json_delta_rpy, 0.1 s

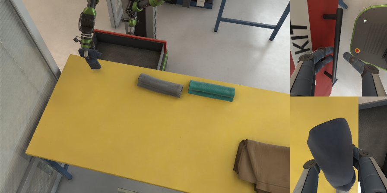R 518 -150 936, 8 0 -100, -100 5 -8, 2, tips 0 -9 144, 12 10 146, -12 11 146. L 114 -10 687, 55 0 -83, -83 -1 -55, 22, tips 0 20 145, 12 -20 147, -12 -20 147. Base. Camera 1441 471 2328, -45 -14 -88, -23 97 -3

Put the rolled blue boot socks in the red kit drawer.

{"right": {"position": {"x": -1.2, "y": 0.1, "z": 0.0}, "grip": 0.00}, "left": {"position": {"x": -1.2, "y": 0.2, "z": 1.9}, "grip": 0.16, "middle": {"middle_x": 0.0, "middle_y": 1.0, "middle_z": -0.7}}}
